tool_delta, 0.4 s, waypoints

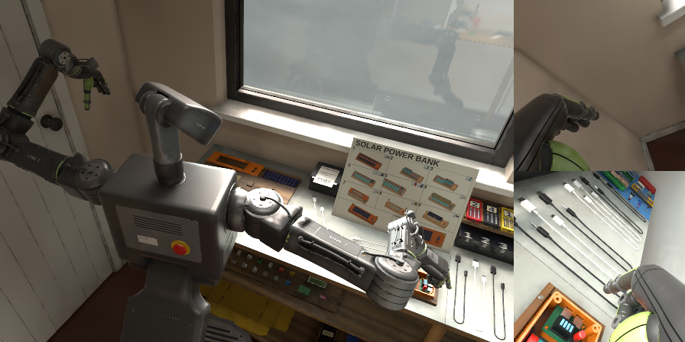R 540 947 686, 7 100 -3, 93 -8 -35, 71, tips 15 -12 123, 15 106 124, 7 44 74, -10 41 66, -21 39 59. L -528 611 1157, 0 100 0, -24 0 -97, 96, tips 15 12 123, 21 -106 124, 4 -106 125, -13 -107 122, -28 -104 102. Base. Camera 1006, 2 62 79, 100 -3 0

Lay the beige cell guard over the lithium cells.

R512475483500500500483t500513501i500487502m500500500r500500500l500500500 L500500500 B500500500
